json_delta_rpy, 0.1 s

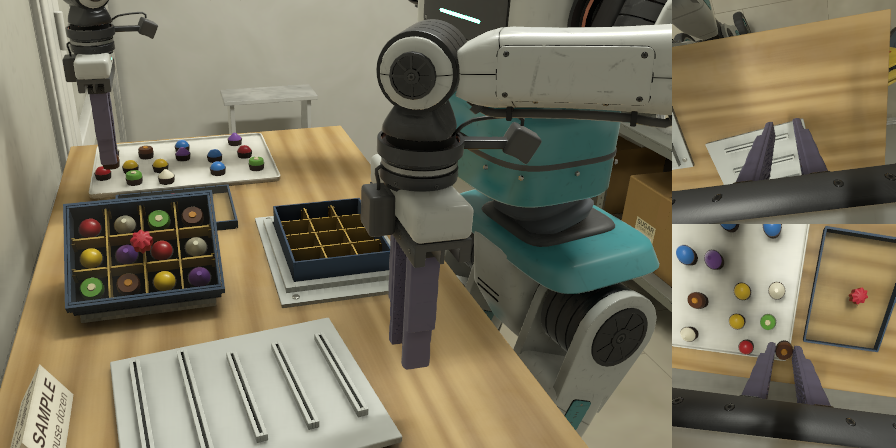R 592 -317 75, 1 -1 -100, 15 99 -1, 26. L 385 339 87, 0 0 -100, 16 99 0, 28. Base. Camera 647 807 475, -33 -83 -45, -93 37 0

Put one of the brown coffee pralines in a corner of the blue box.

{"right": {"position": {"x": -14.4, "y": 16.4, "z": 2.8}, "rotation": {"roll": -0.4, "pitch": 0.3, "yaw": 0.0}, "grip": 0.19}}
